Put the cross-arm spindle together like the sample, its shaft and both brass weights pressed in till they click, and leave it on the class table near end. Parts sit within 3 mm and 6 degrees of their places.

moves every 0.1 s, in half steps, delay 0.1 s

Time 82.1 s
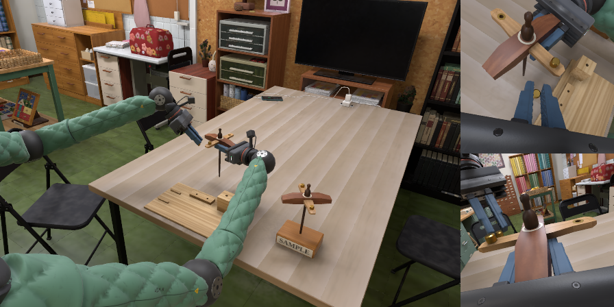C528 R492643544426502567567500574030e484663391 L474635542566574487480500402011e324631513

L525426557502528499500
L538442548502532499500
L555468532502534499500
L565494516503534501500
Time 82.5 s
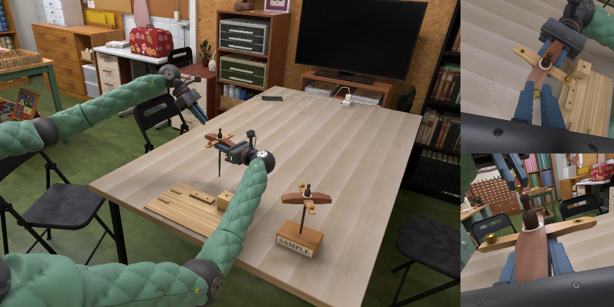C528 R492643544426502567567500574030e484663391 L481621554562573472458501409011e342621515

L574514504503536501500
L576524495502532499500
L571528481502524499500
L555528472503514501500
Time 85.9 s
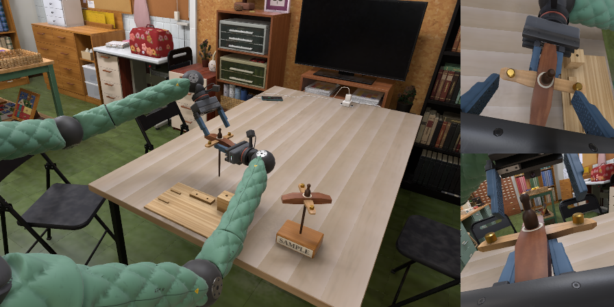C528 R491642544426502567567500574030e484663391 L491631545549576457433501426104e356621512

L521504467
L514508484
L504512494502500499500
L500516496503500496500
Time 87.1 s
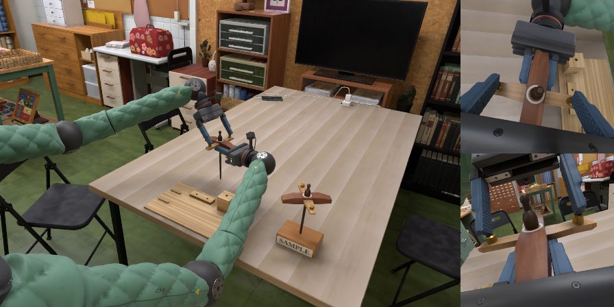C528 R492645544426504567567501574030e484663391 L494636542547575454433497426103e358623511

R497476499505498502500 L504516494
R495476498 L500504496503500501500
L497488495506500499500
L497478495505500497500
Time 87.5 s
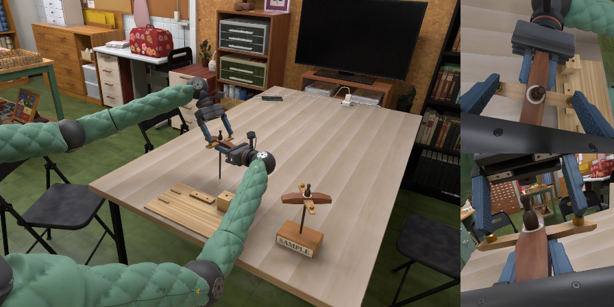C528 R492644544426503567567501574030e484663391 L494635542547575454433496426103e358623511

L498474496505500497500
L501480497504500498500
hold
hold
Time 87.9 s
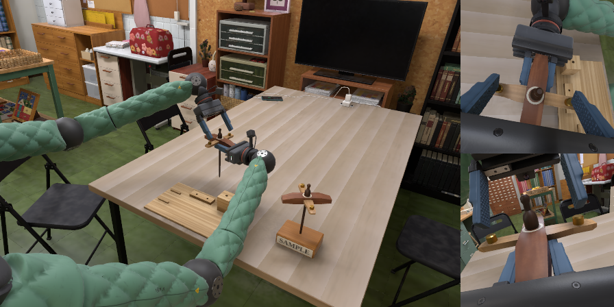C528 R492642544425502566567500575030e484663392 L494632542548576456433500426104e357622512

L498496496
L495492498
L487476509
L473460523
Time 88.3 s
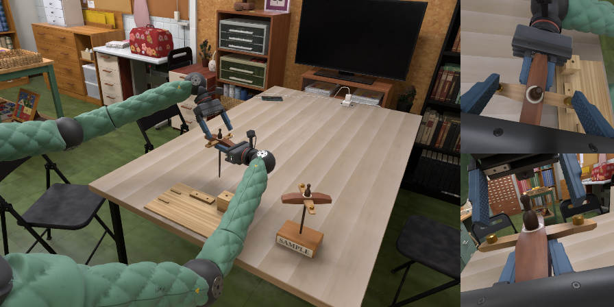C528 R491643544425502566567500575030e484663392 L493630543548576456433500426104e356621512

L454458537
L439462552
R500498500502500490500 L433466557
R499502503504500478500 L436472555
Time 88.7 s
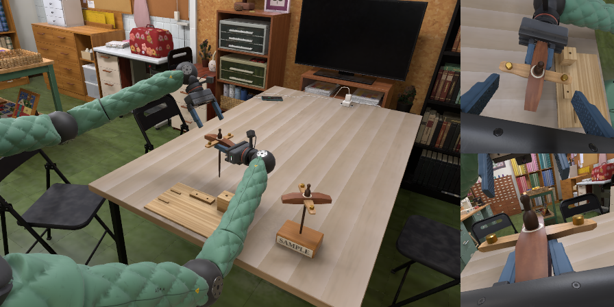C528 R491643544425504567566498575030e484662392 L481622554548576456433500426104e349616515

R499504503504500469500 L448478543
R501506502504500464500 L459482534e503492501
R499504503506498463500 L478488518
R499504503506498463500 L494494501
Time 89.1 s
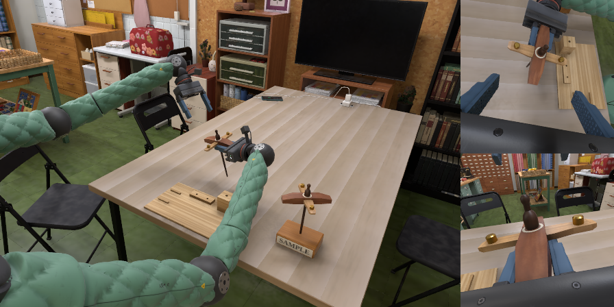C528 R491645546428520567563478575030e489659391 L472619562548576456433500426104e345614517

R499508503506500463500
R500514504506500463500
R500518504506498463500e506480515
R502520504505498461500e503482514 L501496497
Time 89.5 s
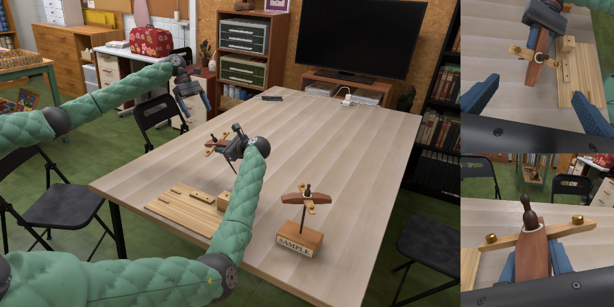C528 R491648547435535567555460574030e492656390 L472619562548576456433500426104e345614517

R500526504505500461500
R502530504506500463500
R502536504504500464500
R502540504506500463500
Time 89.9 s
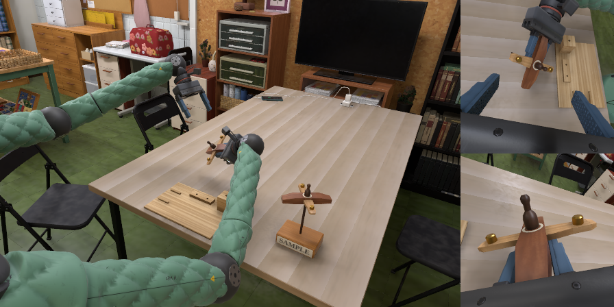C528 R491656549448551569538442572030e495655389 L472619562548576456433500426104e345614517

R503542505506498463500
R503542505504498464500
R502540504504500464500
R504538503504500469500
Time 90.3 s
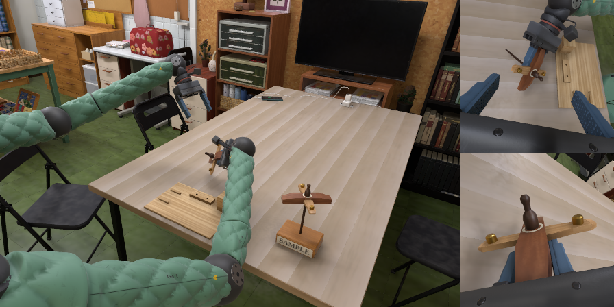C528 R492667551464561570520431570030e497655387 L472619562548576456433500426104e345614517

R503530501503500480500
R499526498502500490500e481506512
R499522498
R499522498502500499500
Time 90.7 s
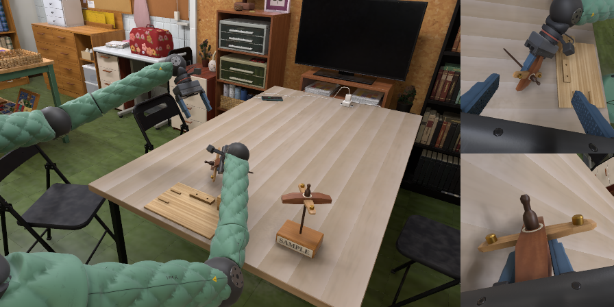C528 R492674551469563571513429569030e495657387 L472619562548576456433500426104e345614517

R501510497
hold
hold
R501496497500500500518
hold
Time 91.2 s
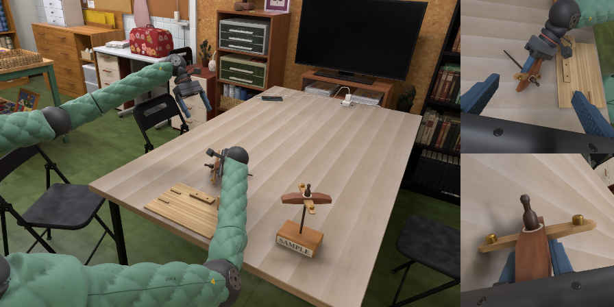C528 R492675551470563572513428568030e495658386 L472619562548576456433500426104e345614517

hold
hold
R500494496
R508486485
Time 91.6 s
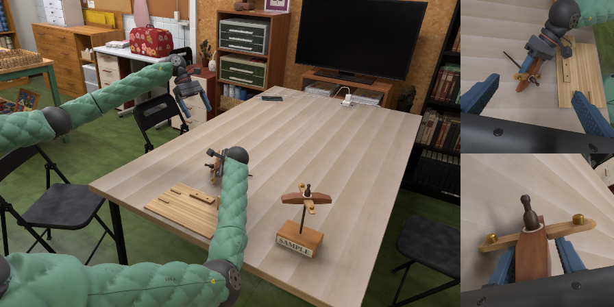C528 R492675551469563572513428568048e495658386 L472619562548576456433500426104e345614517

R517476471
R523460457
R526450446
R531436437
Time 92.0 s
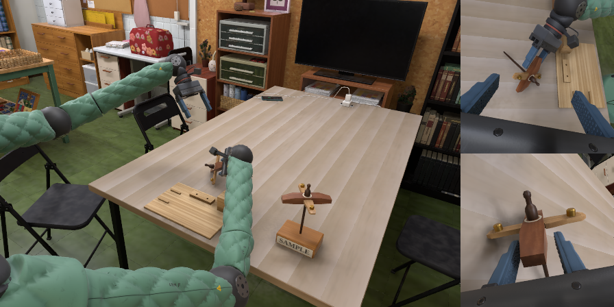C528 R497668543470563572513428568048e501658379 L472619562548576456433500426104e345614517

R530428435e533492467
R522428451e523488484
R511438469e515484499
R503462485
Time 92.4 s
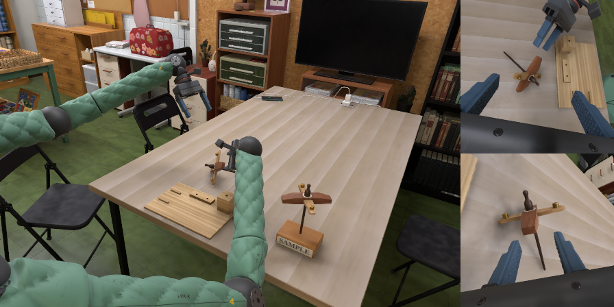C528 R502654532470563572513428568048e509656372 L472619562548576456433500426104e345614517

hold
hold
hold
hold
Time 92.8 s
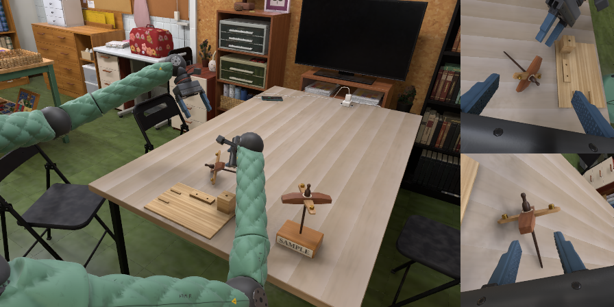C528 R502652532470563572513428569048e509656372 L472619562548576456433500426104e345614517

hold
hold
R501496497 L498496496
hold
L500496496
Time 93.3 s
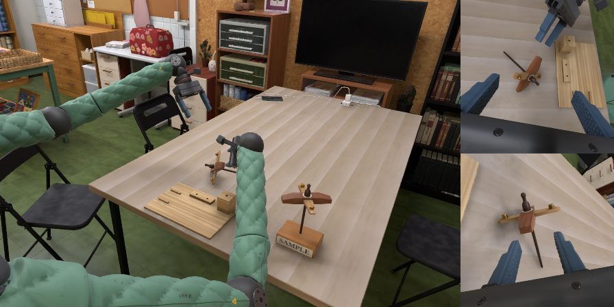C528 R502652532470563572513428568048e509655372 L472619562548576456433500426104e345614517

hold
hold
hold
hold
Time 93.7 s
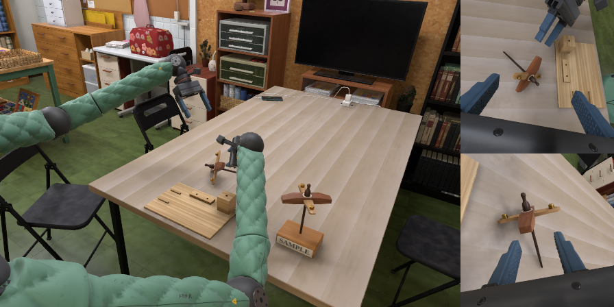C528 R502652532470563572513428569048e509655372 L472619561548576456433500426104e345614517

hold
hold
hold
hold
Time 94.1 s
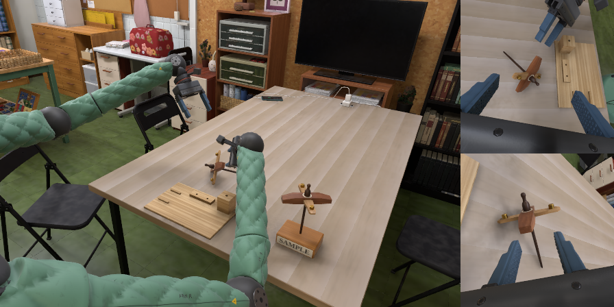C528 R502652532470563571513428569048e509655372 L472619562548576456433500426104e345614517

done
